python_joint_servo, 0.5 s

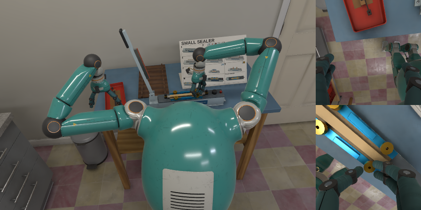R joints 151 58 -94 120 121 -77 125, 374 -51 98, -1 1 -100, 79 -61 -1, 18, tips 0 -18 145, 12 16 146, -12 18 147. L joints 127 147 -54 137 -45 115 -60, 183 404 174, 0 0 -100, 0 -100 0, 126, tips 0 75 145, 12 -74 147, -12 -74 147. Torso joints 354. Base. Camera -548 11 826, 74 13 -66, 11 -99 -8
right.servo_j([2.635, 1.018, -1.643, 2.103, 2.119, -1.344, 2.181])
right.gripper.move(0.018)
right.move_thumb(0.000, -0.018, 0.145)
right.move_index(0.012, 0.016, 0.146)
right.move_middle(-0.012, 0.018, 0.147)
left.servo_j([2.208, 2.561, -0.950, 2.383, -0.783, 2.009, -1.054])
left.gripper.move(0.126)
left.move_thumb(0.000, 0.075, 0.145)
left.move_index(0.012, -0.074, 0.147)
left.move_middle(-0.012, -0.074, 0.147)
torso.move(0.354)
base.move(0.000, 0.000, 0.000)

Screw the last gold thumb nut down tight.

right.servo_j([2.490, 1.020, -1.467, 2.099, 2.060, -1.457, 1.049])
right.move_thumb(0.000, -0.017, 0.144)
right.move_index(0.012, 0.017, 0.146)
right.move_middle(-0.012, 0.016, 0.146)
left.servo_j([2.208, 2.560, -0.946, 2.381, -0.781, 2.012, -1.053])
torso.move(0.353)
